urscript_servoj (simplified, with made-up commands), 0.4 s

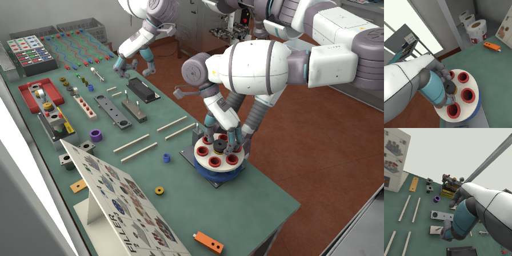R joints 118 30 -90 118 58 -101 104, 659 0 226, 0 0 -100, 94 -33 0, 26, tips 24 26 134, 25 90 136, 9 54 93. L joints 124 58 -113 121 79 -111 167, 562 357 115, 0 0 -100, 25 -97 0, 48, tips 21 -24 154, 34 -92 155, 9 -92 155. Torso joints 472. Base. Camera 1019 753 710, -48 -57 -67, -78 62 3
right: servoj([2.0518, 0.5286, -1.5718, 2.0676, 1.0113, -1.7557, 1.8207])
right: rq_move(199)
right: set_thumb([0.024, 0.026, 0.134])
right: set_index([0.025, 0.090, 0.136])
right: set_middle([0.009, 0.054, 0.093])
left: servoj([2.1687, 1.0127, -1.9759, 2.1174, 1.3757, -1.9385, 2.9087])
left: rq_move(153)
left: set_thumb([0.021, -0.024, 0.154])
left: set_index([0.034, -0.092, 0.155])
left: set_middle([0.009, -0.092, 0.155])
set_torso([0.472])
set_base([0.000, 0.000, 0.0000])

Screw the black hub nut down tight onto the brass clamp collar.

right: servoj([2.0514, 0.5286, -1.5720, 2.0685, 1.0113, -1.7560, 1.8216])
right: set_index([0.025, 0.090, 0.135])
right: set_middle([0.009, 0.055, 0.092])
left: servoj([2.1704, 1.0179, -1.9777, 2.1256, 1.3618, -1.9339, 2.8734])
left: rq_move(175)
left: set_thumb([0.021, -0.030, 0.154])
left: set_index([0.034, -0.085, 0.155])
left: set_middle([0.009, -0.087, 0.155])
set_base([0.000, 0.000, -0.0001])
